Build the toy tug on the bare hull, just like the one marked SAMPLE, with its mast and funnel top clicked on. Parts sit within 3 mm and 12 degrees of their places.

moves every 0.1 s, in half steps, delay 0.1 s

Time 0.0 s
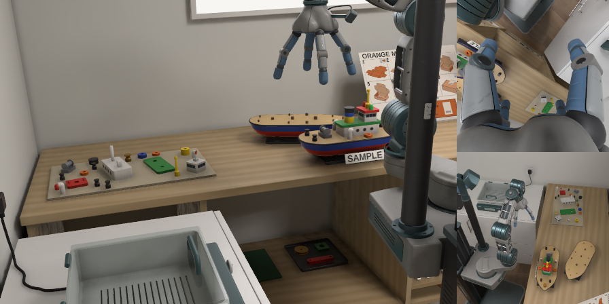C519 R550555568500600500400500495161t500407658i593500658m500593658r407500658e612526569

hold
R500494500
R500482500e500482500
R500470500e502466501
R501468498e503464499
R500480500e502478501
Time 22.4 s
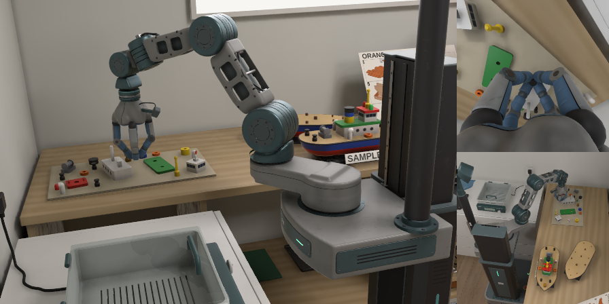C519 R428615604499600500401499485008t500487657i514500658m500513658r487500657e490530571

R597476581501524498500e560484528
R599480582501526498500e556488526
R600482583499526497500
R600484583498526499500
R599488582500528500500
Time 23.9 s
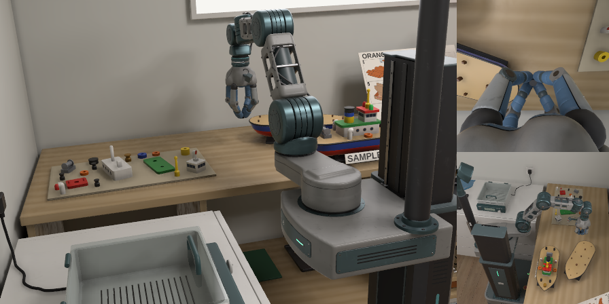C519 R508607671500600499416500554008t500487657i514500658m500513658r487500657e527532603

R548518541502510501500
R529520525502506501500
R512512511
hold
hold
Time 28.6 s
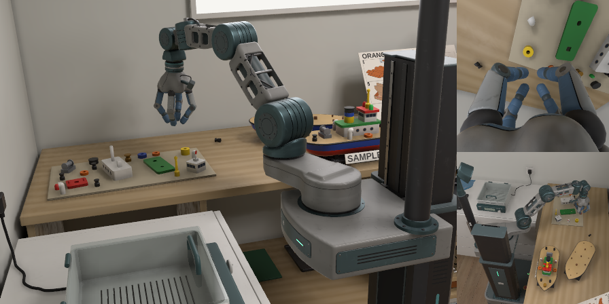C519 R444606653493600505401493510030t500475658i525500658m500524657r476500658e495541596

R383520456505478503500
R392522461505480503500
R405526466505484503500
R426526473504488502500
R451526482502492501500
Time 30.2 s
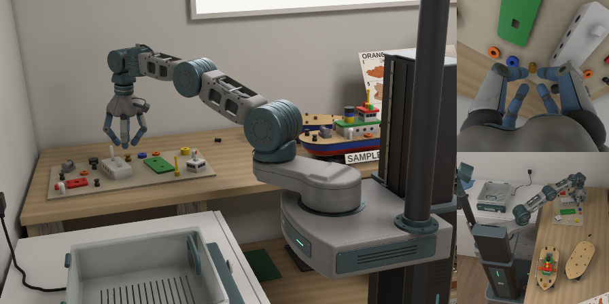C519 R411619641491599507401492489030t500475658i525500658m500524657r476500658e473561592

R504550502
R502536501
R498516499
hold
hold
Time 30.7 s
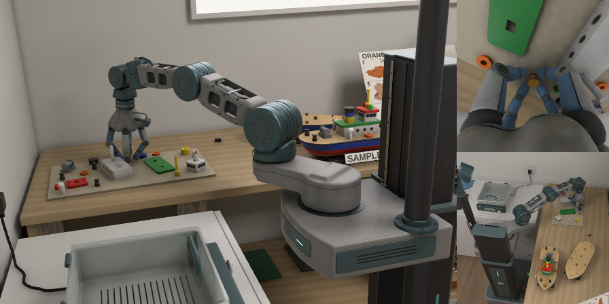C519 R411630641493600506401494489030t500475658i525500658m500524657r476500658e473563593

R500500500
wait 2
Rt500505500i495500500m500495500r506500500
hold
Rt500505500i494500500m500495500r506500500
Rt500506500i494500500m500495500r506500500
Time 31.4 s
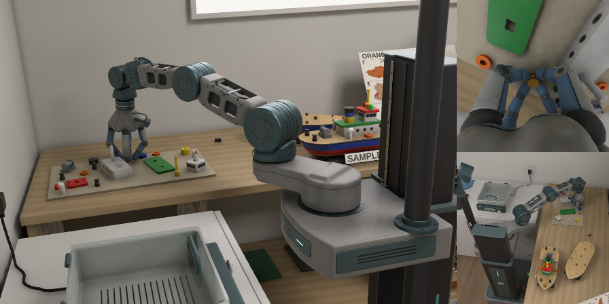C519 R411630641493600506401494489022t500479658i521500658m500521657r480500658e473563593

Rt500505500i494500500m500495500r506500500
Rt500506500i494500500m500495500r506500500
Rt500502499i497500499m500498499r503500499
Rt500504497i493500496m500494497r508500496
Rt500507496i488500493m500489494r512500493
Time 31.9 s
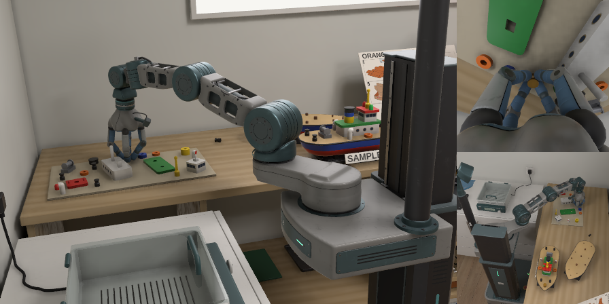C519 R411630641493600506401494489015t500484658i517500659m500518658r483500659e473563593

Rt500509495i486500492m500487493r514500492
Rt500508496i487500493m500488494
hold
Ri488500494
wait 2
R508484502
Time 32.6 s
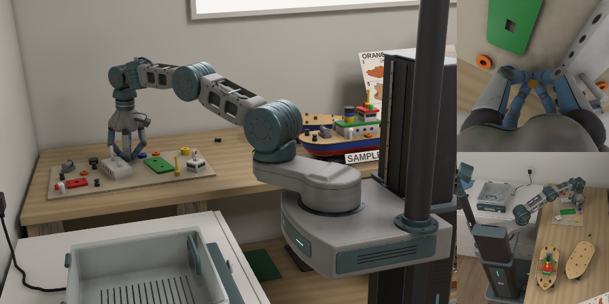C519 R411630641493600506401494489012t500485657i516500657m500516657r485500658e473563593

R519468503500502500500
R545456509500506500500e541444509
R572454515498510499500e560426508
R600456521497514501500
R612460521496516500500
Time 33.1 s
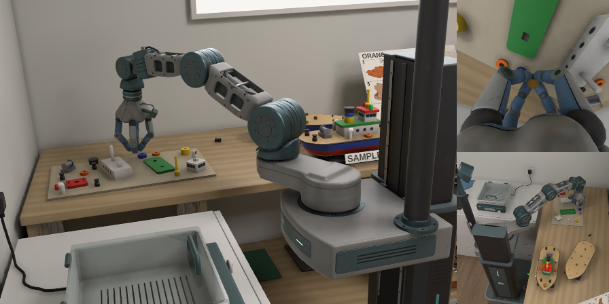C519 R420622643493600506400494493012t500485657i516500657m500516657r485500658e481552594

R618462522496520498500
R623468525496522498500
R623474525496524498500
R623478525496526500500
R623480525496526500500
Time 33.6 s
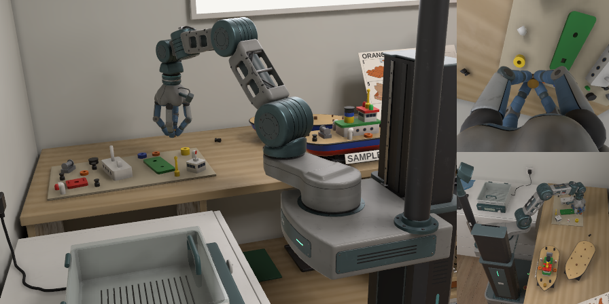C519 R452613649494600505401493512012t500485657i516500657m500516657r485500658e502534593

R625482526495528497500
R623484525495528497500
R623486525496528498500e566482500
R624488523496530498500e566486500
R626488524496532498500
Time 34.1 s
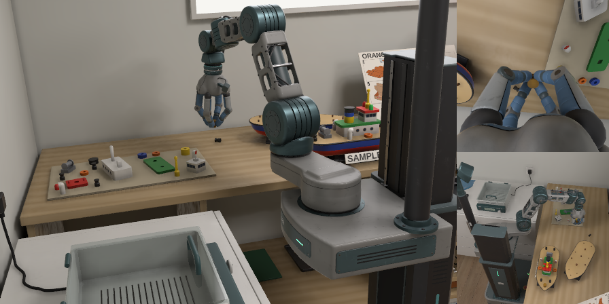C519 R488608657495600504408494539012t500485657i516500657m500516657r485500658e525526592

R623490525497532498500
R622492527496530498500
R625494526496530498500
R623494525499530497500
R623496525499530497500
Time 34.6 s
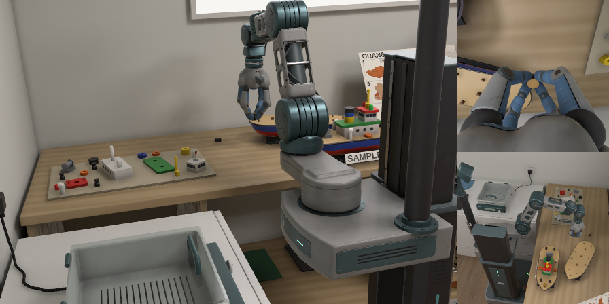C519 R519606663497600502422496562012t500485657i516500657m500516657r485500658e536525593

R623498525496530498500
R625498526496530498500
R625500526499528497500
R623502525499526497500t500506497
R623504525499526497500
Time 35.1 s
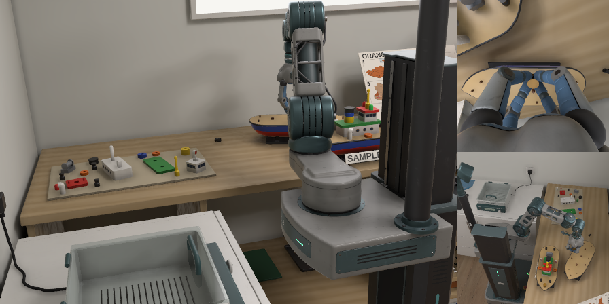C519 R552605669499600501441499581012t500485657i516500657m500516657r485500658e549527598

R623508525499524497500
R620510523501524498500
R606512520501520498500
R588514519500516500500
R559516512500510500500e540518518
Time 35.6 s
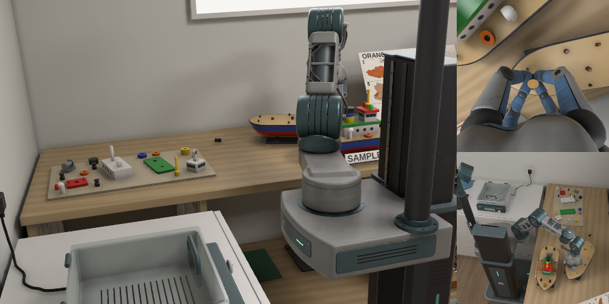C519 R584608676500600500461500592012t500485657i516500657m500516657r485500657e565533607

R537518507501506498500e526508507
R514510503
R502504501
hold
hold
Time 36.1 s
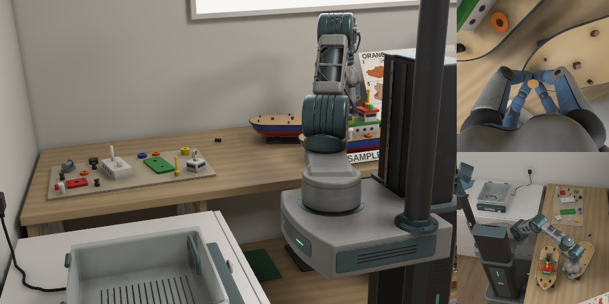C519 R593611678500600500466500594012t500485657i516500657m500516657r485500657e571536610

hold
R499500502
R499502502
R499506502
R499508502
R500508500
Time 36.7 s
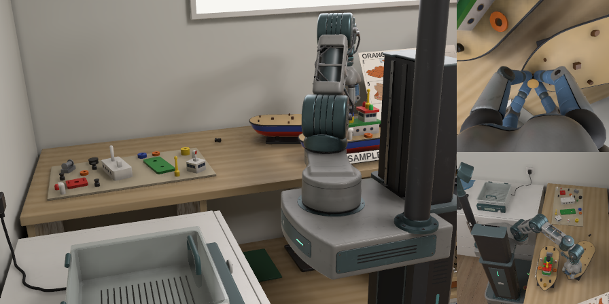C519 R593612678500600500465500594012t500485657i516500657m500516657r485500657e571536610

R500510500
R500510500
R500508500
hold
R498504499
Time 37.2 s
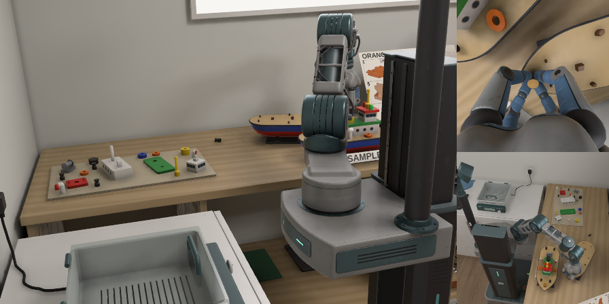C519 R593614678500600500465500594012t500485657i516500657m500516657r485500657e571536611

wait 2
Rt500503499i494500497m500494497r507500497
Rt500499500i501500500m500499500r501500500
Rt500498500i502500500m500502500r498500500
Rt500496500i504500500m500504500r496500500
Rt500492500i507500500m500508500r491500500
Rt500492500i508500500m500509500r491500499
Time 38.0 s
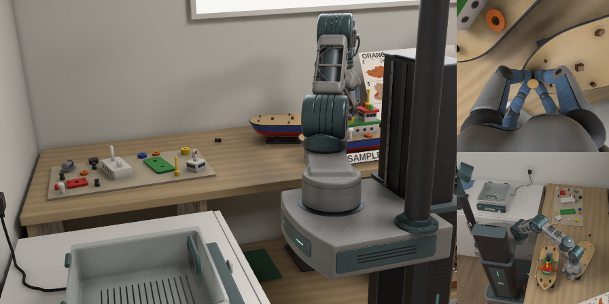C519 R593614678500600500465500594018t500481657i519500657m500519657r482500658e571536611

Rt500495500i505500500m500505500r492500499
Rt500499500r496500500
Rr500500501
hold
Rr502500500
hold
R500500500
R500490500r502500499
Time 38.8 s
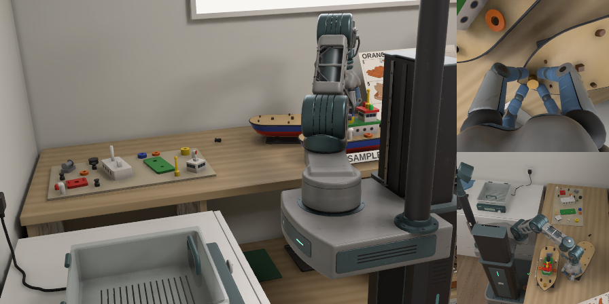C519 R593614678500600500465500594031t500476657i525500657m500525657r474500658e571536611

R498470499
R480456496502498501500r501500500
R445456492502492501500
R411466487500486500500
R386478483498480499500
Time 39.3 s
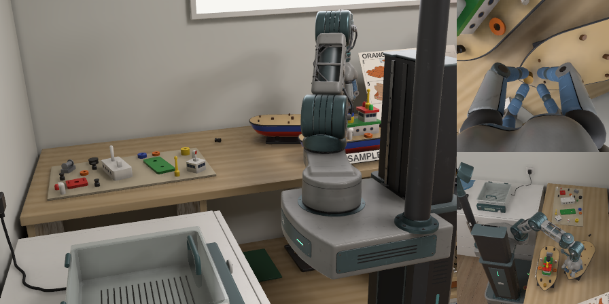C519 R586606677500600501462499592031t500476657i525500657m500525657r476500657e565532606

R375486479498478499500
R372492479500478500500
R371496481499478502500
R371498481499478502500
R372502479500476500500
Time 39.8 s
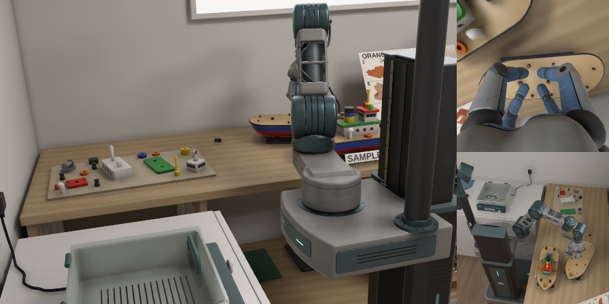C519 R555603672500600501446500584031t500476657i525500657m500525657r476500657e550528601

R372502479500476500500
R372504479497476501500e452500492
R372506479497476501500
R374506480500476500500
R372508479502476501500
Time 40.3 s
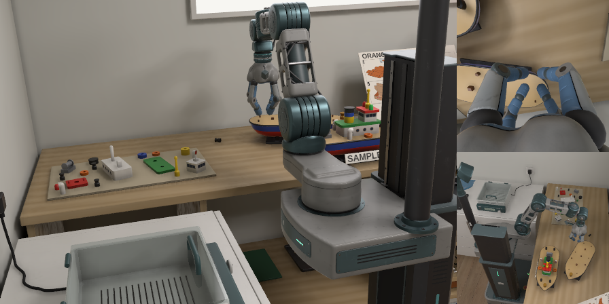C519 R521604667500600500429500570031t500476657i525500657m500525657r476500657e536527597

R372510479500476500500
R373510482499478502500
R371512481499478502500
R372512479502478501500
R374512480502480501500
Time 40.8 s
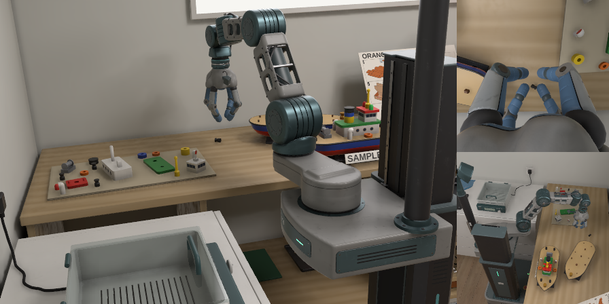C519 R486606662500600499415500553031t500476657i525500657m500525657r476500658e518531598

R374514480502480501500
R374518480500480500500
R372520479500482500500
R380522482501484503500
R396522486501486503500
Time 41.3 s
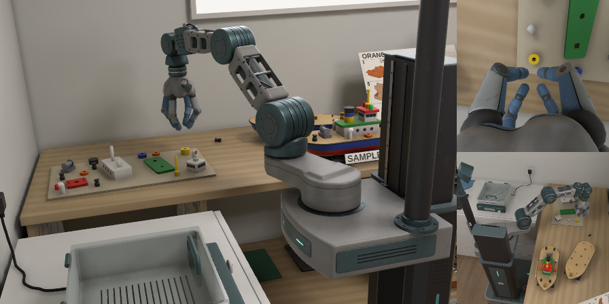C519 R452611656501600500407501537031t500476657i525500657m500525657r476500658e497543600

R421522490502490501500
R443524491502492501500
R468518496
R488508500
hold
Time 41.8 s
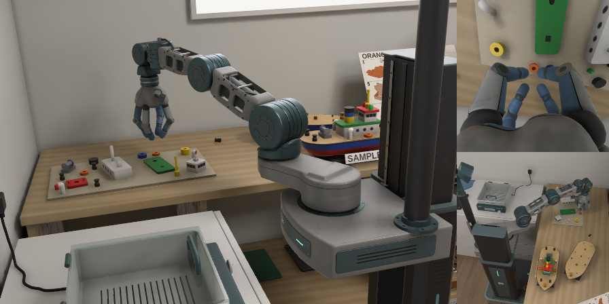C519 R432616653500600500404500528031t500476657i525500657m500525657r476500658e482560602

hold
hold
hold
hold
R500514500t500504500i495500500m500496500r505500500
R500530500
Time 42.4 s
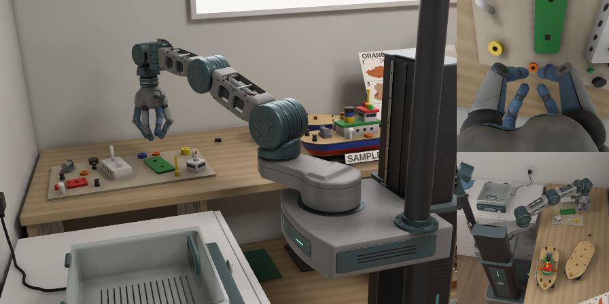C519 R432618653500600500404500528029t500476657i524500657m500524657r477500658e482560602

R500544500t500504500i495500500m500496500r505500500
R500548500t500501500i499500500m500498500r501500500
R498540499t500503499i495500498m500495498r505500498
R498528499t500502500i498500500m500497500r501500500
R500514500t500502499i496500498m500497498r505500498
